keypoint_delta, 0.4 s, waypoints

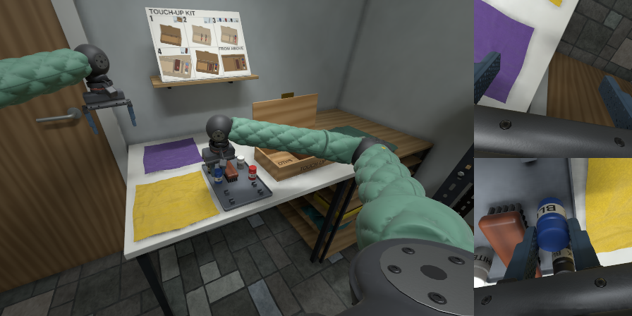R -74 454 605, -10 98 19, -90 0 -44, 33. L -432 274 634, 0 100 0, -82 0 -57, 110. Base. Head -35 32. Camera 521, 0 54 84, 100 0 0

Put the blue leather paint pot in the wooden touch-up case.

R507423505495500498505500503 L500500500 B500500500 E501500
